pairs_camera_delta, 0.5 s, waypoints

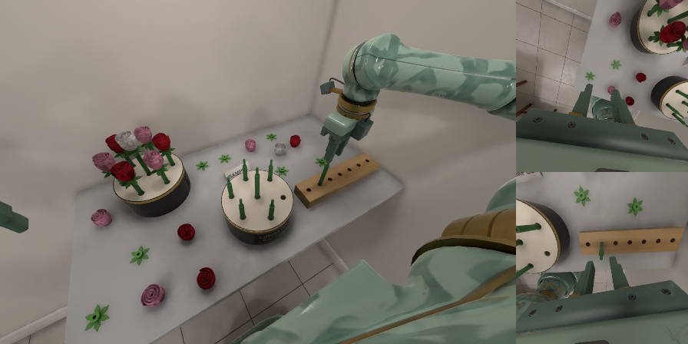R 192 -47 485, -1 65 76, 78 -47 42, 28. L -337 76 243, -4 62 79, 81 -44 39, 34. Base. Camera 508, 0 -65 -76

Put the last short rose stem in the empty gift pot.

R: position x=-1 y=+34 z=+43 rotation rx=+0.0 ry=+0.4 rz=-0.3 | L: position x=+0 y=+0 z=+0 | base forward=+0 left=+0 turn_left=+0.0
